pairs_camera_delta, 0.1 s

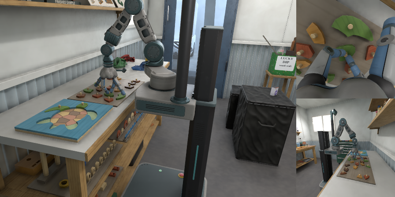R -246 -46 1389, -3 93 36, -59 27 -76, 6, tips 0 -13 156, 123 0 139, 0 12 156, -122 0 139. Base. Camera 1309, 3 -93 -36

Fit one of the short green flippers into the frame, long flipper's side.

position x=+0 y=-4 z=-1 grip=-6 thumb thumb_x=+0 thumb_y=+25 thumb_z=-17 index index_x=-7 index_y=+0 index_z=+6 middle middle_x=+0 middle_y=-37 middle_z=-29 ring ring_x=+7 ring_y=+0 ring_z=+6 | base forward=+0 left=+0 turn_left=+0.0
